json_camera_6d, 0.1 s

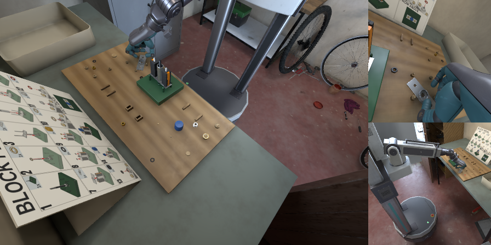R -178 -272 698, -10 50 86, -97 13 -19, 13, tips 17 25 104, 17 71 105, 7 36 87, -9 32 78, -19 32 70. Base. Camera 1325, 11 -49 -86
{"arm": {"position": [-0.178, -0.272, 0.698], "rotation": [0.203, 0.858, -0.472, -0.974, 0.125, -0.191], "gripper": 0.013, "thumb": [0.017, 0.025, 0.104], "index": [0.017, 0.071, 0.105], "middle": [0.007, 0.036, 0.087], "ring": [-0.009, 0.032, 0.078], "little": [-0.019, 0.032, 0.070]}, "base": [0.000, 0.000, 0.000]}

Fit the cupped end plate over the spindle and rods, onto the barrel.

{"arm": {"position": [-0.179, -0.267, 0.706], "rotation": [0.202, 0.862, -0.464, -0.973, 0.121, -0.198], "gripper": 0.013, "thumb": [0.017, 0.025, 0.104], "index": [0.017, 0.070, 0.105], "middle": [0.007, 0.037, 0.087], "ring": [-0.009, 0.032, 0.078], "little": [-0.018, 0.032, 0.070]}, "base": [0.000, 0.000, 0.000]}
